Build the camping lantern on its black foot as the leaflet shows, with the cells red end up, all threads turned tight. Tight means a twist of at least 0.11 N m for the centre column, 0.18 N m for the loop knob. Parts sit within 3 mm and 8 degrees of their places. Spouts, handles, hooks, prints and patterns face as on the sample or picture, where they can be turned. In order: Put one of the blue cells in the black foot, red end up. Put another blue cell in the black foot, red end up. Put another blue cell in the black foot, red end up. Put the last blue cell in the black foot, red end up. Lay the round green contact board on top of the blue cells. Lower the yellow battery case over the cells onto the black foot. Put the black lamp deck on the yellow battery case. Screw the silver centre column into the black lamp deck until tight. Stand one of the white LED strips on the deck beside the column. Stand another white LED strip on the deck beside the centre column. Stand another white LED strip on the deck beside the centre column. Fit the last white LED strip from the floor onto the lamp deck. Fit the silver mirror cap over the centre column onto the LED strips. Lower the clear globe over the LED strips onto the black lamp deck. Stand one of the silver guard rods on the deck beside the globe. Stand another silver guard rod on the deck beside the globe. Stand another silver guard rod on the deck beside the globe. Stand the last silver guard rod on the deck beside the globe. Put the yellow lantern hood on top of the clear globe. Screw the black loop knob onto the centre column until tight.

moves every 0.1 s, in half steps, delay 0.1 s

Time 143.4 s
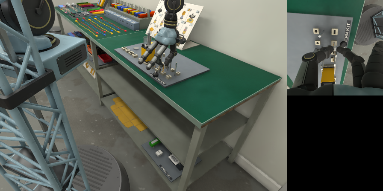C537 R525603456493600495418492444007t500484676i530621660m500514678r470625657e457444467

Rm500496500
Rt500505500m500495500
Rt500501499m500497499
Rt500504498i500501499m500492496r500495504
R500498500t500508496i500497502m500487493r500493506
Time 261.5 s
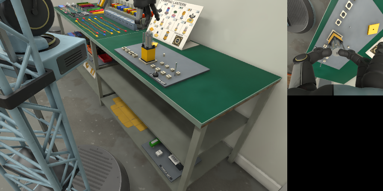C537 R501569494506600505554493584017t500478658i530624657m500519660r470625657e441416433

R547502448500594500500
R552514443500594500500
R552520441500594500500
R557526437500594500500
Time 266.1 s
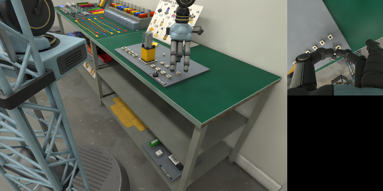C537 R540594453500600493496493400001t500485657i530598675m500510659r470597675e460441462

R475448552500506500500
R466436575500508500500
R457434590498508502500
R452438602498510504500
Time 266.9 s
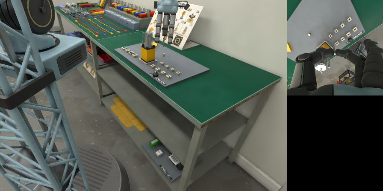C537 R523575484498600492484492402001t500485657i530595676m500510659r470595676e433436468

R461508546500504502500
R471516527
R478516516500502500500
R487510505
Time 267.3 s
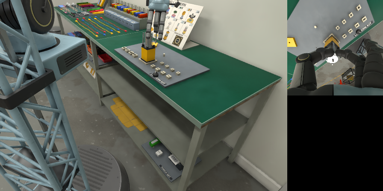C537 R515576493497600492482491402001t500485657i530595676m500510659r470595676e429438471

hold
R500500500
hold
hold
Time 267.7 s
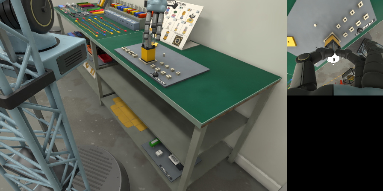C537 R514577494497600492481491402001t500485657i530595676m500510659r470595676e429438471

hold
hold
R500504500502500500500
R500506500
R500508498
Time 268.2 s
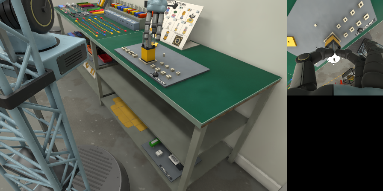C537 R514578494497600493481492402001t500485657i530595676m500510659r470595676e429438471

R500508498
R500508500
R500506500
hold
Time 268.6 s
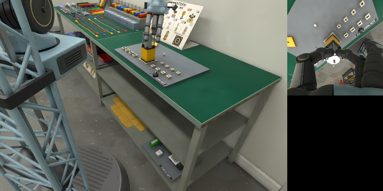C537 R514580494497600493481492402001t500485657i530595676m500510659r470595676e430438472

hold
hold
hold
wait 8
R500504500
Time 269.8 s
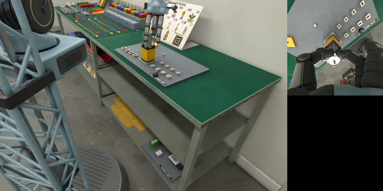C537 R514580494497600493481492402001t500485657i530595676m500510659r470595676e430438472

R500508500
R500512500
R500512500
hold
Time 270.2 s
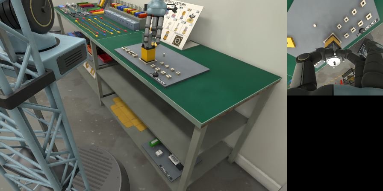C537 R514582494497600492481492402001t500485657i530595676m500510659r470595676e431439472

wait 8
Rt500504498m500492495
Rt500502499m500496498
Rt500499500m500500501
Rm500501500
Rt500499500
Rt500499500m500501500
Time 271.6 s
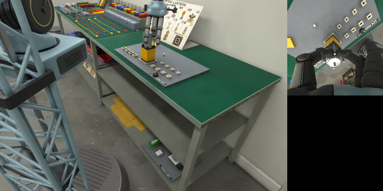C537 R514582494497600493481492402005t500484657i530595676m500512660r470595676e431439472

Rt500497500m500502500
Rt500493501i500507497m500508500r500507497
Rt500489501i500517491m500512500r500518490
Rt500488501i500517490m500513500r500520489
Rt500488500i500515490m500512500r500518488
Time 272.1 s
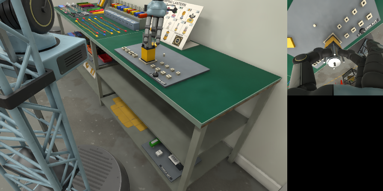C537 R514582494497600493481492402024t500475658i530608670m500522660r470609669e431439473

Rt500488501i500512491m500511500r500514490
Rt500488505i500512491m500511503r500509492
Rt500488511i500509493m500512509r500506495
Rt500488515m500508511r500503497
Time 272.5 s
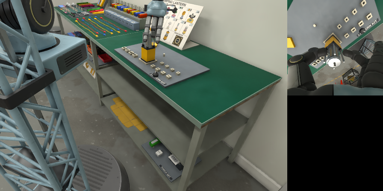C537 R514582494497600493481492402051t500461662i530622659m500536663r470623659e431439473

Rt500488514i500502498m500511515
Rm500508510
Rt500496504i500501499
Rt500498501i500503497
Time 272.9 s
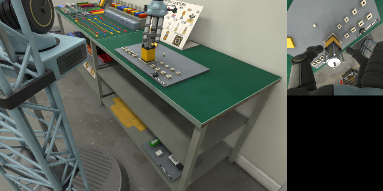C537 R514582494497600493481492402075t500449676i530622659m500547677r470624657e431439473

Rt500501500
hold
Rt500502499
hold
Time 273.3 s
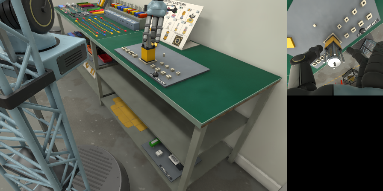C537 R514582494497600493481492402075t500449676i530623659m500548678r470624657e431439473

hold
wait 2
R502498500
R502488500
R500476502500498502500
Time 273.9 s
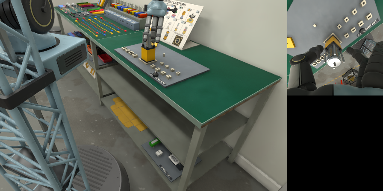C537 R514580494497600493481492402074t500450676i530622659m500548678r470624657e431439472

R499460508500492502500e485488490
R500450516500486500500
R501452532500478498500
R501462548500468498500
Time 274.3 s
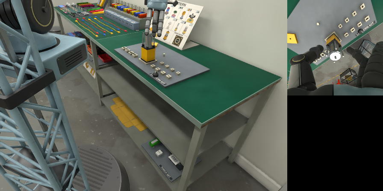C537 R514571499498600493493492401074t500450676i530622659m500548678r470624657e427436470

R503482567502454500500
R504502583502444500500
R507524593502434500500
R504544601504430500500
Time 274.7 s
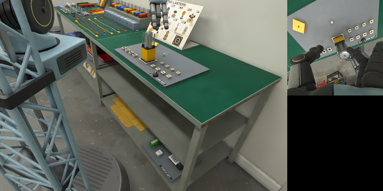C537 R515571513500600493529493404074t500450676i530622659m500548678r470624657e429439472

R506558603504430500500
R506566599504430500500
R505572595506432501500
R505576591506436501500
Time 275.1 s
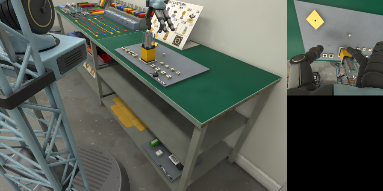C537 R515584534502600495571495430074t500450676i530622659m500548678r470624657e437450480

R505576587506440501500
R504576583504442500500
R503570571504450500500
R504560557504460500500
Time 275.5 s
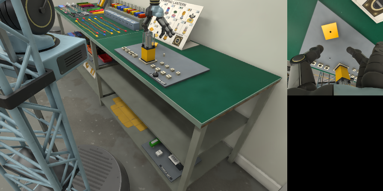C537 R516600551503600498593497464074t500450676i530622659m500548678r470624657e446463488

R504548543504472500500
R503538530504480500500
R500530518502488500500
R501524508502494500500
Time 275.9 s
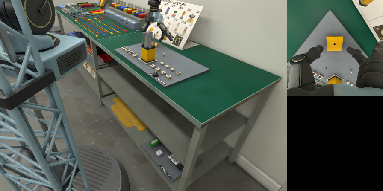C537 R516608558503600499598497480074t500450676i530622659m500548678r470624657e450471491

R500522504
R500520500
R500520500
R500518500
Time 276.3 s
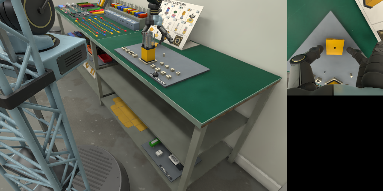C537 R516612558502600500598498481074t500450676i530622659m500548678r470624657e451473492

R500512500
hold
hold
Rt500509500i500505495m500489501r500502498
Rt500510500m500491502
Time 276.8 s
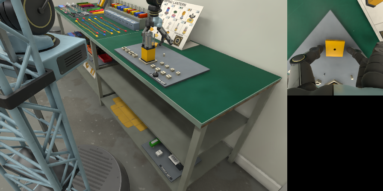C537 R516614559502600500598498481074t500450676i530622659m500548678r470624657e451474492

Rt500515500m500491502
Ri500505495m500490501
Rm500489500
Rm500487499
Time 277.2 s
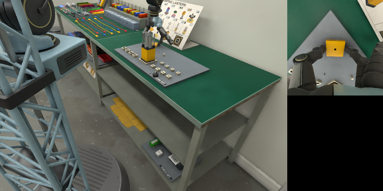C537 R516614559502600500598498481055t500461676i530624658m500539680r470626655e451474492

Rt500505499
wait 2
R498494500m500489498
R498488500
R500482500
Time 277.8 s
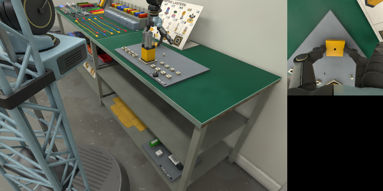C537 R516612559502600500598498481054t500460677i530624657m500538681r470626655e451473492

R500480498
R500480500
R500484500
R500490500
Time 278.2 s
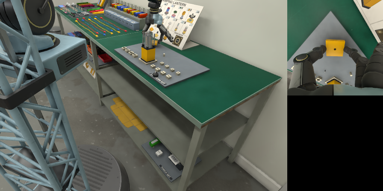C537 R516609558502600500598498481054t500460676i530624657m500538681r470626655e450471491

hold
hold
hold
R499488494500498500500
R497472486500494500500
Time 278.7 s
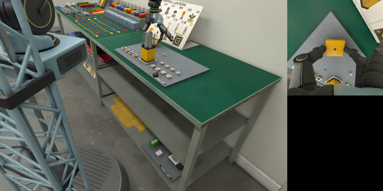C537 R516608558502600500598498481054t500460676i530624657m500538681r470626655e450470490

R495452471500488500500
R492440455498482500500
R488430440498478500500
R487424430498474500500
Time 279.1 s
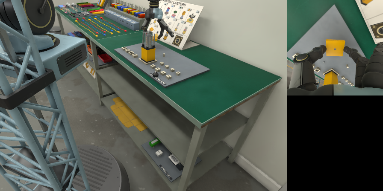C537 R515596550503600500600497493054t500460676i530624657m500538681r470626655e448458483

R486422424498472500500
R486422422498472500500
R486424420498472502500
R486428418498470502500
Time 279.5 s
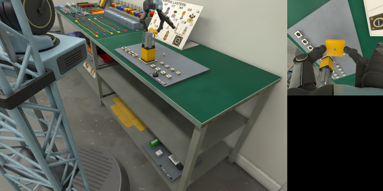C537 R512580534504600501599496513054t500460676i530624657m500538681r470626655e445440469

R486432416498470502500
R485436414498468500500
R483440410496468500500
R483450408496466500500
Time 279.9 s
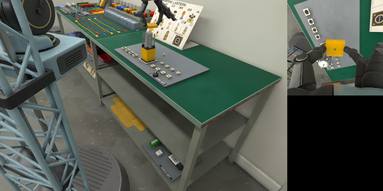C537 R509567516504600501593496535054t500460676i530624657m500538681r470626655e442426452

R483466412496466502500
R486486418498470502500
R490508437498478500500
R492522455498484500500
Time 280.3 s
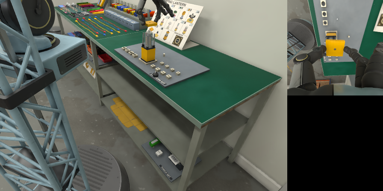C537 R506563499504600501584496554054t500460676i530625657m500538681r470626655e440419439

R494528477
R499526490498496502500
R500516496
hold
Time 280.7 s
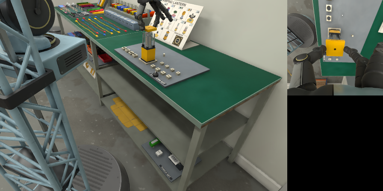C537 R506568496504600500581497558054t500460676i530625657m500538681r470626655e441419439

hold
R498502500
R500504500
R500508500
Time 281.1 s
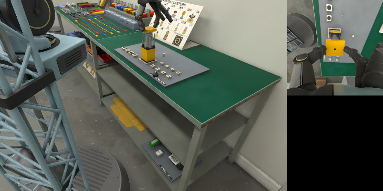C537 R506569496504600500581497558054t500460676i530625657m500538681r470626655e442420440

R500508500
R500508500
R500508500
hold
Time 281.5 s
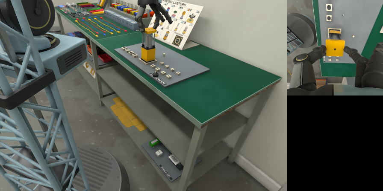C537 R506571496504600500581497558054t500460676i530625657m500538681r470626655e442420441

hold
hold
R500502500
R500506500
R500508500
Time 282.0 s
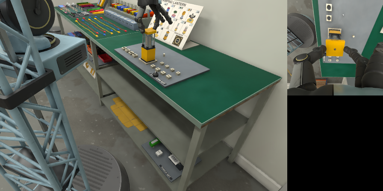C537 R506572496504600500581497558054t500460676i530625657m500538681r470626655e443421441

R500508500502500500500
R500508500
R500508498
hold
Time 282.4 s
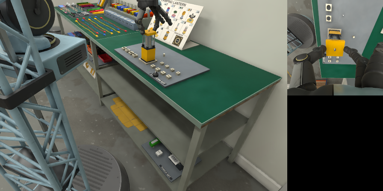C537 R506573496503600501581497558054t500460676i530625657m500538681r470626655e443421442

R500502500
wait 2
Rt500488500m500510500
Rt500481499m500514500
Rt500478498m500515500
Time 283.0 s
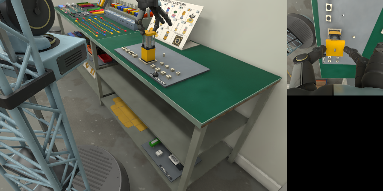C537 R506573496503600501581497558060t500456677i530625657m500540680r470626655e443421442

Rt500491499m500507499
Rt500503500m500499498
Rt500509500m500496498
hold
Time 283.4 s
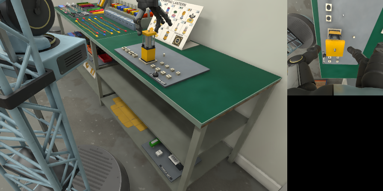C537 R506574496503600501581497558081t500444676i530625657m500549679r470626655e444421442

Rt500505500
hold
hold
hold
R500484498500504500500t500503497i500500499m500496495r500499502
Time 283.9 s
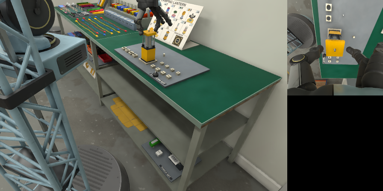C537 R506574496503600501581497558073t500451676i530625657m500547679r470626655e444421442

R500470496500510500500t500506491m500493489
R501466486500526500500t500509486i500501499m500491485
R504478476500544500500t500511485m500491486
R508500457500564500500t500511489m500496493
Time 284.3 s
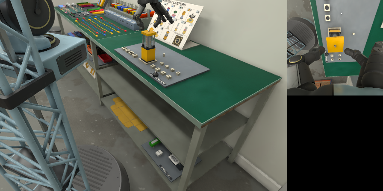C537 R506568494504600500590497543053t500460664i530621660m500536664r470625656e440419439

R513524435500578500500t500507499i500502498m500495500r500497502
R516548417500588500500t500493507i500503497m500500499r500499500
R519566409502594500500t500494503m500497498
R520580405502594500500t500498497r500502499
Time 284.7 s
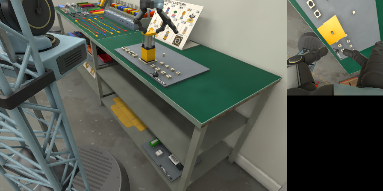C537 R510577478503600499598497483047t500462663i530621660m500533661r470623657e441420441

R520588403500594500500t500504495m500498499
R519596407500592500500t500503497e552544547
R519600415500588498500t500506497i500501499m500489496r500497503
R515592433500578498500t500499499i500504496m500499500r500499500
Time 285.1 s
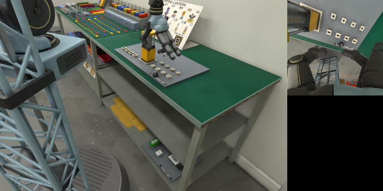C537 R514596459501600498567498426041t500465658i530621661m500529659r470624657e452429450

R511580451500564498500t500502499i500504496
R505564468500546498500t500501500m500505502r500502498
R502552482500532498500r500505496
R501536494500518500500r500505496
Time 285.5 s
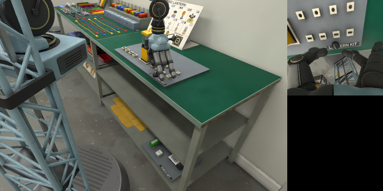C537 R515610452501600498535498406040t500467658i530620661m500530660r470622660e463438455

R500528498500508500500
R500522502
R500522500
R500522500
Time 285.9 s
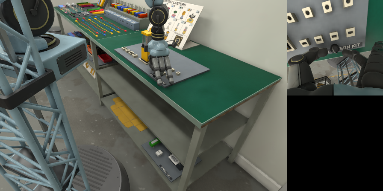C537 R516616451501600498531498405040t500467658i530620661m500530660r470624658e467441456

R500520500
R500510500
hold
hold
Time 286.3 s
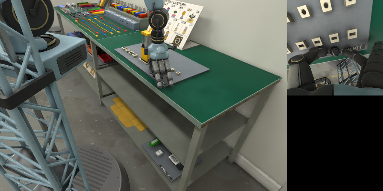C537 R516618451501600498532498405040t500467658i530620661m500530660r470623658e470443456

R500500500500502500500t500502500m500498500
R500502500500504500500t500505500m500495500
Rt500505500
Rt500504500m500495500
Rt500503500m500495500
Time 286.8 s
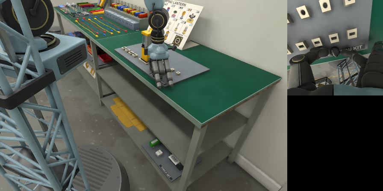C537 R516619451501600498530498405032t500471658i530620661m500526660r470623658e470443456

Rt500503500m500495500
Rm500495500
Rt500499499i500504496m500498499r500501499
Rt500501499i500502499m500496498r500498501
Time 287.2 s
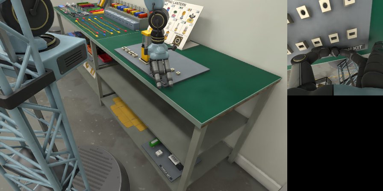C537 R516619451501600498530498405027t500473658i530620661m500523661r470623658e470443456

Rt500503498i500497502m500493496r500494505
R500492500i500493505m500494497r500491507
R500486500t500506498i500492506m500493497r500493506
R498480500i500492506m500493498r500495504
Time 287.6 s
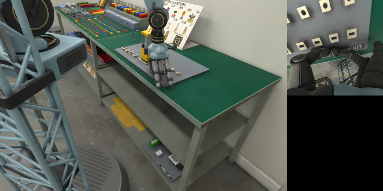C537 R516617451501600498530498405025t500473657i530615665m500521659r470612668e469442456

R498482500i500492505r500497502
R500482500i500492505
R500484500i500492505
Ri500492505r500498501
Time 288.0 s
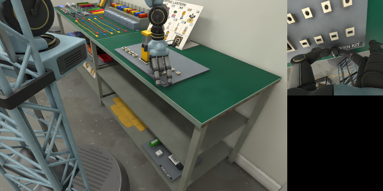C537 R515614451501600498530498405025t500473658i530606671m500522660r470609670e465440456

R500496500
Ri500496502r500497502
Rr500496502
R500496500500498500500
